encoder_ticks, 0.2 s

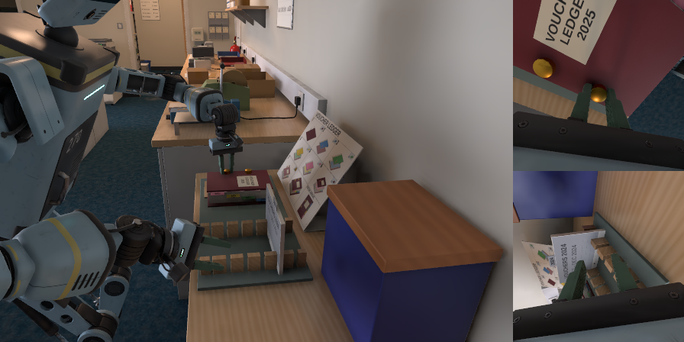R joints 33 79 -46 131 -11 -29 -24, 455 -299 115, 81 32 -49, -36 -38 -85, 40. L joints 97 47 -87 101 -106 82 -21, 498 245 75, 0 1 -100, -97 -24 -1, 23. Torso joints 408. Base. Camera 445 -912 591, 13 90 -41, 99 -14 1
2428,2948,1527,3534,1921,1718,1777,40,3148,2578,1059,3192,842,2980,1810,23,408,0,0,2048

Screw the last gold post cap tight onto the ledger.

2427,2948,1527,3534,1920,1718,1778,40,3162,2578,1041,3194,848,2970,1513,0,408,0,0,2048
